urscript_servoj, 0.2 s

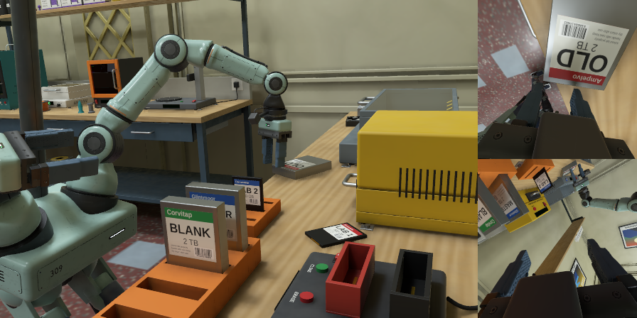R joints 23 -3 -18 116 67 94 63, 284 -245 232, 44 90 -7, -85 44 29, 94. L joints 21 20 -1 81 -13 68 40, 365 401 44, -4 -8 -100, 86 -50 0, 47. Torso joints 273. Camera 804 -738 382, -42 87 -26, 91 42 -6
servoj([0.4088, -0.0545, -0.3056, 2.0332, 1.1743, 1.6415, 1.1056]) # right
rq_move(0) # right
servoj([0.3623, 0.3429, -0.0134, 1.4116, -0.2232, 1.1892, 0.7056]) # left
rq_move(129) # left
set_torso([0.273])

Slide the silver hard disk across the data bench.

servoj([0.4083, -0.0546, -0.3049, 2.0335, 1.1744, 1.6401, 1.1059]) # right
servoj([0.3143, 0.3193, -0.0355, 1.3544, -0.3294, 1.1545, 0.7528]) # left
